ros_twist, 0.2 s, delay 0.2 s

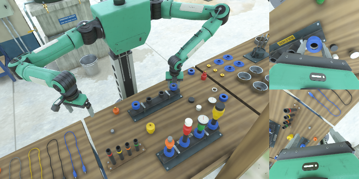R 489 -465 320, 0 0 -100, -71 -70 0, 110. L 432 146 97, 0 0 -100, 58 82 0, 52. Base. Camera 1093 -414 983, -64 26 -72, 47 87 -11

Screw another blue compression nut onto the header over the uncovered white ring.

right_twist: {linear: {x: -0.002, y: 0.000, z: 0.001}, angular: {x: 0.00, y: 0.00, z: 0.00}}
right_gripper: {position: 0.110}
left_twist: {linear: {x: -0.003, y: -0.001, z: 0.000}, angular: {x: -0.02, y: -0.01, z: -1.19}}
left_gripper: {position: 0.047}
cmd_vel: {linear: {x: 0.000, y: 0.000}, angular: {z: 0.00}}
